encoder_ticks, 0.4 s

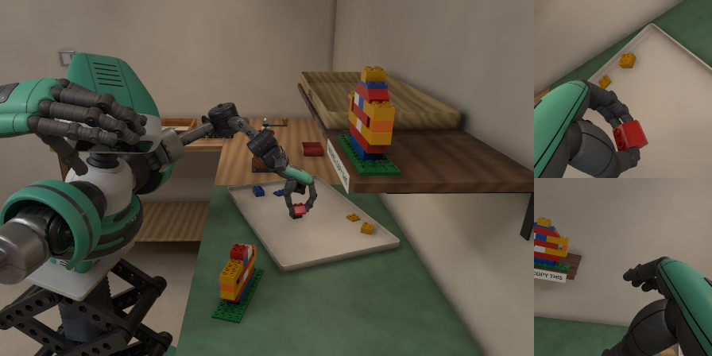R joints 17 92 70 91 105 -82 23, 404 -440 464, 58 42 -70, 80 -12 59, 96, tips 15 -12 123, 21 106 124, 4 106 125, -13 107 122, -28 104 102. L joints 130 44 -100 108 71 -91 88, 580 165 100, 0 1 -100, -89 -46 -1, 26, tips 15 -25 124, 23 -66 125, 6 -66 125, -10 -41 57, -22 -41 52. Torso joints 133. Base. Camera 683 -865 621, -17 91 -39, 98 19 1
2238,3096,2841,3088,3247,1114,2304,96,15,-12,123,21,106,124,4,106,125,-13,107,122,-28,104,102,3532,2554,909,3271,2856,1013,3048,26,15,-25,124,23,-66,125,6,-66,125,-10,-41,57,-22,-41,52,133,0,0,2048

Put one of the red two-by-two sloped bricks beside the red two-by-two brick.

2238,3097,2841,3086,3248,1115,2303,96,15,-12,123,21,106,124,4,106,125,-13,107,122,-28,104,102,3561,2405,965,3273,2923,1001,3071,11,18,-55,113,22,-51,120,6,-51,119,-11,-42,56,-21,-41,51,132,0,0,2048
